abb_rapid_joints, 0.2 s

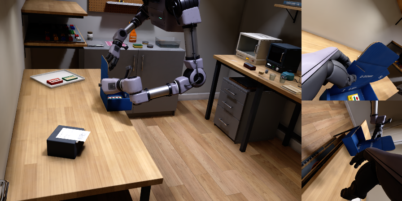R joints -48 63 118 -98 23 79, 264 -290 949, 51 -10 -85, 4 99 -10, 69, tips 15 5 124, 24 89 125, 5 89 125, -11 40 66, -27 38 59. L joints -18 11 96 -94 55 168, 350 78 971, -13 -92 -36, -99 11 7, 2, tips 14 -40 123, 21 -58 124, 5 -58 124, -12 -43 56, -28 -40 50. Torso joints 661. Base. Camera 652 1407 1485, -36 -84 -40, -93 34 11
T_ROB_R: MoveAbsJ [-47.6,63.3,117.8,-97.7,23.0,79.2], vmax, fine, tool0;
T_ROB_R: g_MoveTo 69.3;
T_ROB_R: Set_thumb [14.9,4.8,124.3];
T_ROB_R: Set_index [24.4,89.3,125.4];
T_ROB_R: Set_middle [5.0,88.9,125.1];
T_ROB_R: Set_ring [-11.3,39.7,65.9];
T_ROB_R: Set_little [-27.1,37.7,59.3];
T_ROB_L: MoveAbsJ [-18.1,11.4,95.6,-93.8,55.3,167.6], vmax, fine, tool0;
T_ROB_L: g_MoveTo 2.1;
T_ROB_L: Set_thumb [14.2,-40.5,123.0];
T_ROB_L: Set_index [21.4,-57.5,124.4];
T_ROB_L: Set_middle [5.0,-57.6,123.7];
T_ROB_L: Set_ring [-11.8,-43.2,55.6];
T_ROB_L: Set_little [-27.8,-40.5,50.4];
Set_torso [660.6];
Set_base [0.0,0.0,0.0];

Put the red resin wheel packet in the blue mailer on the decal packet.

T_ROB_R: MoveAbsJ [-49.4,61.9,114.2,-92.0,10.5,79.4], vmax, fine, tool0;
T_ROB_R: g_MoveTo 69.1;
T_ROB_R: Set_thumb [15.0,5.3,124.2];
T_ROB_R: Set_index [24.1,89.2,125.4];
T_ROB_R: Set_middle [5.0,89.0,125.1];
T_ROB_R: Set_ring [-11.4,39.7,65.9];
T_ROB_R: Set_little [-27.1,37.8,59.3];
T_ROB_L: MoveAbsJ [-18.2,11.4,95.6,-93.9,55.3,167.7], vmax, fine, tool0;
T_ROB_L: g_MoveTo 0.0;
T_ROB_L: Set_thumb [17.1,-62.4,113.0];
T_ROB_L: Set_index [21.4,-48.3,121.0];
T_ROB_L: Set_middle [5.0,-45.2,117.2];
T_ROB_L: Set_ring [-11.7,-43.3,55.5];
T_ROB_L: Set_little [-27.8,-40.5,50.3];
Set_base [-0.1,0.0,0.0];
